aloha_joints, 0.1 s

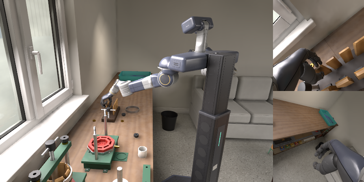R joints 85 82 -49 114 78 -100 30, 397 -377 404, 0 0 -100, 99 -17 0, 16, tips 15 31 124, 23 63 126, 6 62 126, -10 40 66, -22 39 59. L joints 24 69 -83 40 34 -66 77, 694 313 102, 0 0 -100, -66 -75 0, 21, tips 15 -29 124, 24 -65 126, 6 -65 126, -10 -40 66, -21 -39 60. Torso joints 612. Base. Camera -668 986 735, 77 -56 -31, -59 -81 1
[0.418, 1.206, -1.443, 0.700, 0.595, -1.158, 1.346, 0.22, 0.015, -0.029, 0.124, 0.024, -0.065, 0.126, 0.006, -0.065, 0.126, -0.010, -0.040, 0.066, -0.021, -0.039, 0.060, 1.485, 1.439, -0.850, 1.993, 1.362, -1.740, 0.521, 0.17, 0.015, 0.031, 0.124, 0.023, 0.063, 0.126, 0.006, 0.062, 0.126, -0.010, 0.040, 0.066, -0.022, 0.039, 0.059, 0.612, 0.000, 0.000, 0.000]

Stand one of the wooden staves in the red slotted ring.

[0.418, 1.207, -1.443, 0.701, 0.595, -1.159, 1.347, 0.13, 0.015, -0.033, 0.124, 0.024, -0.060, 0.125, 0.006, -0.060, 0.126, -0.010, -0.040, 0.066, -0.021, -0.039, 0.060, 1.486, 1.439, -0.850, 1.993, 1.362, -1.740, 0.521, 0.16, 0.015, 0.032, 0.124, 0.024, 0.062, 0.125, 0.006, 0.062, 0.126, -0.010, 0.040, 0.066, -0.021, 0.039, 0.060, 0.612, 0.000, 0.000, 0.000]
